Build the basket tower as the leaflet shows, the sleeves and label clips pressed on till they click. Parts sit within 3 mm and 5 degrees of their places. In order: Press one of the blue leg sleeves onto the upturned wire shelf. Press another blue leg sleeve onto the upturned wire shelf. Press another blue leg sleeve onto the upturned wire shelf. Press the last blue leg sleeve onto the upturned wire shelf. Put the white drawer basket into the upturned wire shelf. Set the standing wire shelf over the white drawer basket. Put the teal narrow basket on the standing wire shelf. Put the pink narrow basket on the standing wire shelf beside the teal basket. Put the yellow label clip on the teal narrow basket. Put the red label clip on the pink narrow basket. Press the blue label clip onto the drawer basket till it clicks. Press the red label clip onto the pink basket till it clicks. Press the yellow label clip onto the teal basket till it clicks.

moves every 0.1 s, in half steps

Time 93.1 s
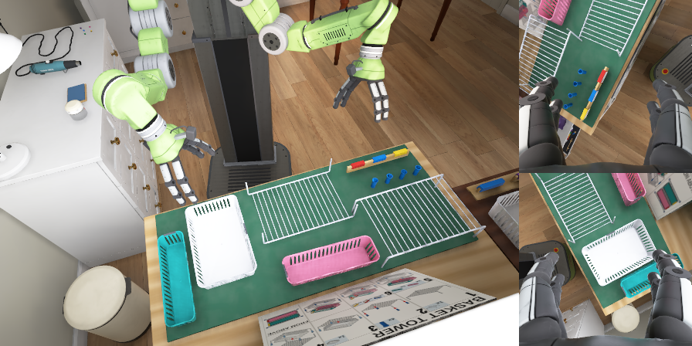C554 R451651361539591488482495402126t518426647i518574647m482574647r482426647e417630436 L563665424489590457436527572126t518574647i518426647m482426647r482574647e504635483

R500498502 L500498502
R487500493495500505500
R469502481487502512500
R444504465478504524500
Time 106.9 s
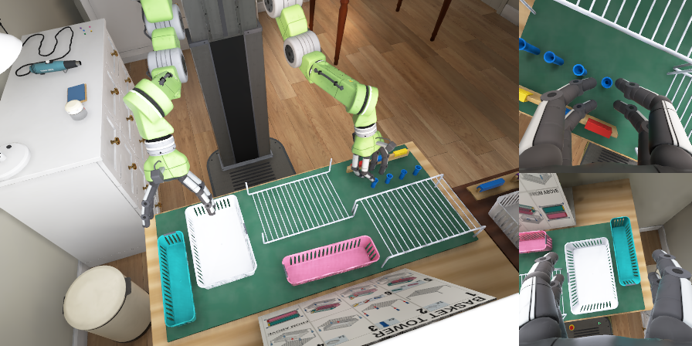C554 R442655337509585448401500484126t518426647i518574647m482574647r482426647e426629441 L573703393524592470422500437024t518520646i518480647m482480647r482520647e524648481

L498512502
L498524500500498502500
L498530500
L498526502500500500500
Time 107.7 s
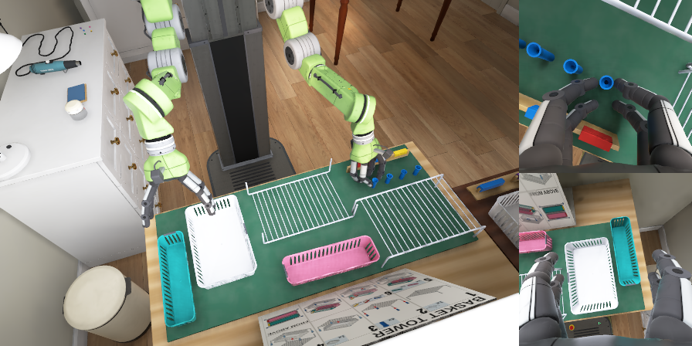C554 R442655337509585448401500484126t518426647i518574647m482574647r482426647e426629441 L573710393524592470422500437018t518518646i518483647m482483647r482517647e524650481

L500500502t500496500i500505500m500505500r500495500
Lt500496500i500505500m500505500r500495500
Lt500496500i500505500m500505500r500495500
Lt500496500i500505500m500505500r500495500
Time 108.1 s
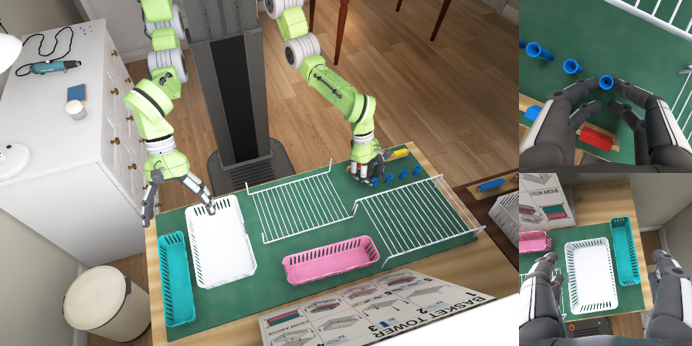C554 R442655337509585448401500484126t518426647i518574647m482574647r482426647e426629441 L573710393524592470422500437011t518514647i518487647m482488647r482512647e524650481

Lt500501500i500500499m500505500r500495500
Li500500499m500505500r500495500
Lm500505500r500495500
Lt500491497i500513495m500510495r500490495
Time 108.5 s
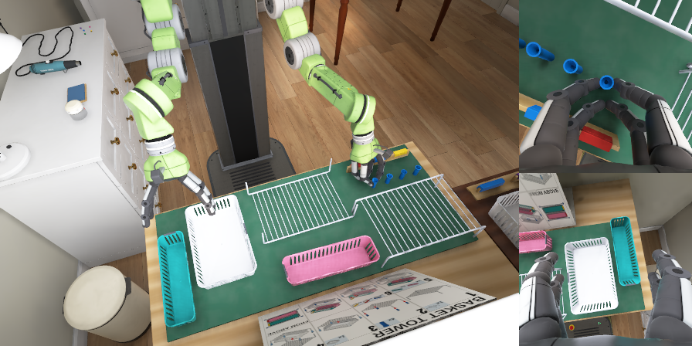C554 R442655337509585448401500484126t518426647i518574647m482574647r482426647e426629441 L573710393524592470422500437012t518515647i518487646m482493647r482507647e524650481

Lt500476488i500533481m500529480r500471480
Lt500465477i500546464m500543462r500457462
Lt500463474i500548459m500545458r500455458
Lt500464475i500547460m500544460r500456460
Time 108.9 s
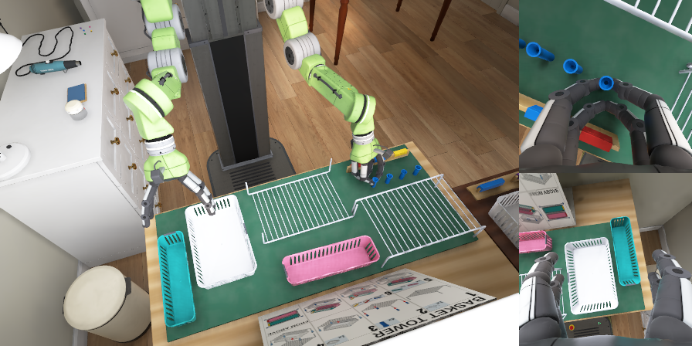C554 R442655337509585448401500484126t518426647i518574647m482574647r482426647e426629441 L573710393524592470422500437005t518511645i518490645m482496645r482504645e524650481

L500496502t500465476i500548460
L500480500
L498462500
L494452499500502500500
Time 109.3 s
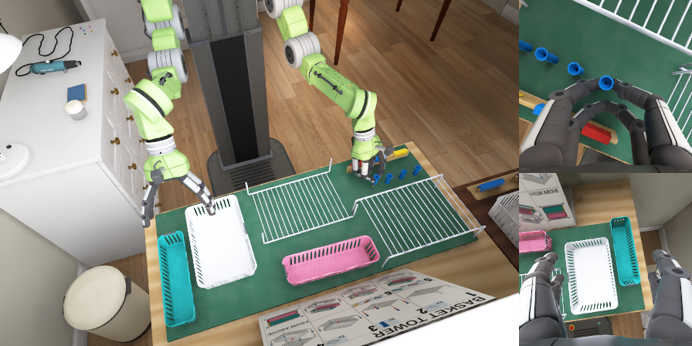C554 R442655337509585448401500484126t518426647i518574647m482574647r482426647e426629441 L573705393524592470422500437005t518511645i518490645m482496645r482504645e524649481

L483454494500508500500
L458464477500520500500
L430474462500530500500
L414480453500538500500
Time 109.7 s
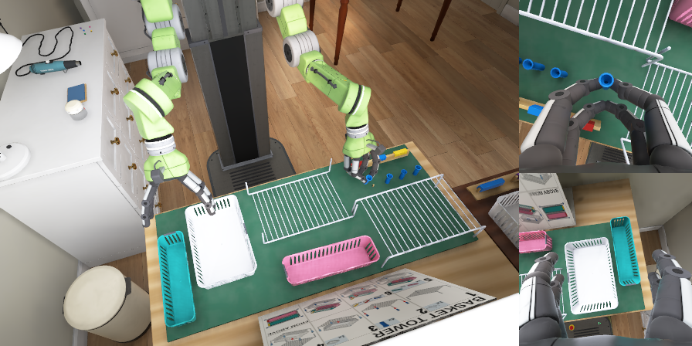C554 R442655337509585448401500484126t518426647i518574647m482574647r482426647e426629441 L562699387519592467413500450005t518511645i518490645m482496645r482504645e523647480

L411482450500540500500
L409484450500542502500
L409484450500542502500
L409484450500542502500
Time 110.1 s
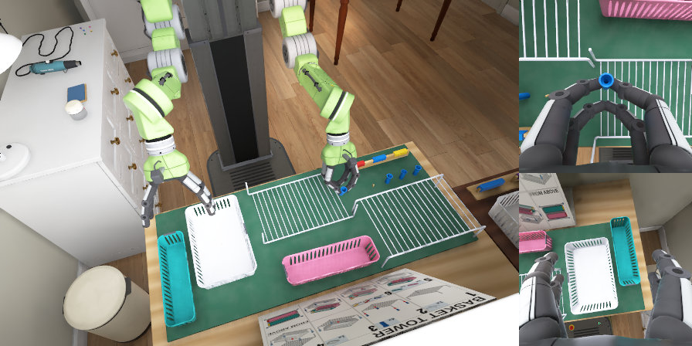C554 R442655337509585448401500484126t518426647i518574647m482574647r482426647e426629441 L543695376509592463402500478005t518511645i518490645m482496645r482504645e521646475

L409482450500540500500
L409482450500542500500
L409482450500542502500
L409482450500542502500
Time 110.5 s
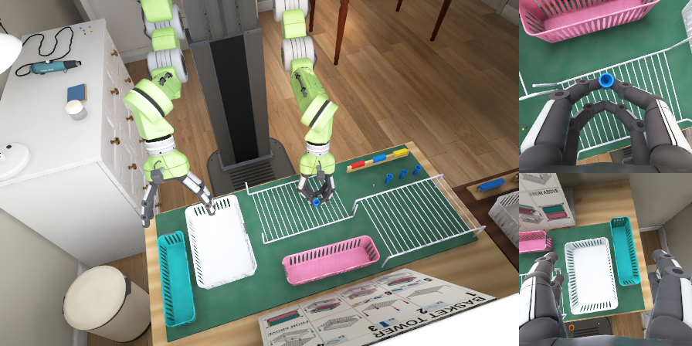C554 R442655337509585448401500484126t518426647i518574647m482574647r482426647e426629441 L523692365497593462400500508005t518511645i518490645m482496645r482504645e519643467

L409482450500542502500
L409482450500540502500
L409482448498540502500
L409482448498542502500
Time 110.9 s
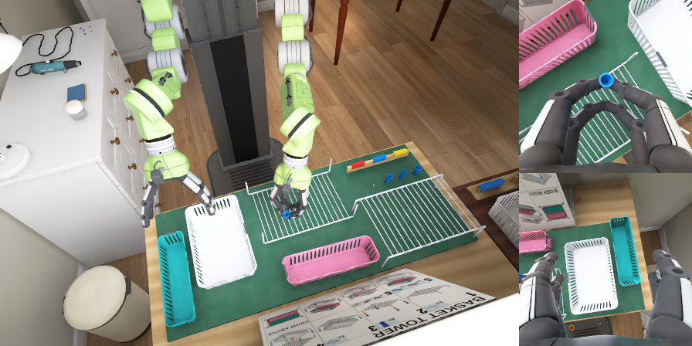C554 R442655337509585448401500484126t518426647i518574647m482574647r482426647e426629441 L504689354486593465407500536005t518511645i518490645m482496645r482504645e515638455

L412484450500540502500
L430500462500532500500
L454518476500520502500
L479516491498510502500
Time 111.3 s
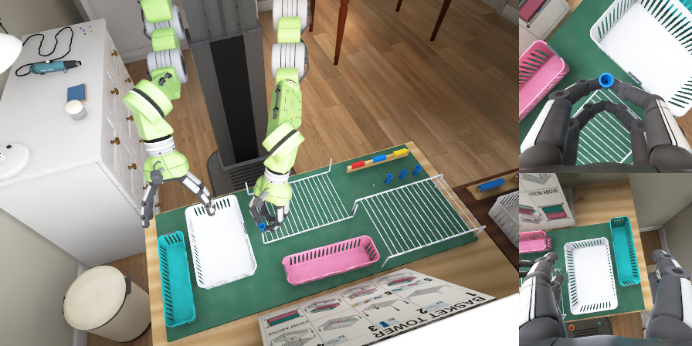C554 R442655337509585448401500484126t518426647i518574647m482574647r482426647e426629441 L490690346479593469416499555005t518511645i518490645m482496645r482504645e511632444

L496504499
hold
hold
R502498502 L502498502500500500500
